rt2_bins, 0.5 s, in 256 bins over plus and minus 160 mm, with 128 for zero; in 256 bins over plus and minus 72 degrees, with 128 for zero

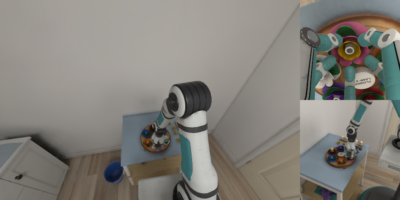R 425 58 67, 0 0 -100, 93 37 0, 47, tips 0 -31 146, 30 -10 147, 18 26 147, -18 25 146, -30 -9 147. Base. Camera 27 176 873, 77 -10 -63, -13 -99 0

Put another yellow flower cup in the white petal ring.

0 130 119 138 128 127 130 181 128 128 128 128 128 128 128 128 128 128 128 128 128 128 128 128 128 128
